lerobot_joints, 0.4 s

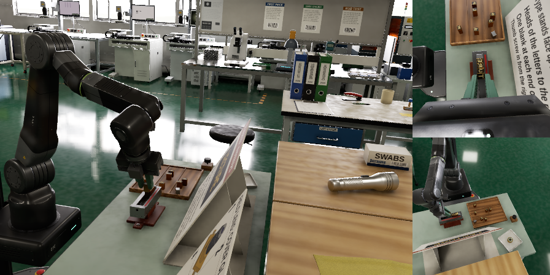R joints 19 26 73 27 90 -111, 502 -110 107, 1 48 -88, 100 -1 0, 16. Torso joints 255. Camera 833 -1041 577, -17 93 -32, 98 19 6
{"j1.pos": 19.3, "j2.pos": 26.3, "j3.pos": 73.4, "j4.pos": 26.8, "j5.pos": 90.0, "j6.pos": -111.1, "grip.pos": 15, "t1.pos": 254.6}

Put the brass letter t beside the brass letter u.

{"j1.pos": 19.4, "j2.pos": 27.3, "j3.pos": 75.2, "j4.pos": 26.8, "j5.pos": 87.6, "j6.pos": -112.3, "grip.pos": 11, "t1.pos": 254.6}
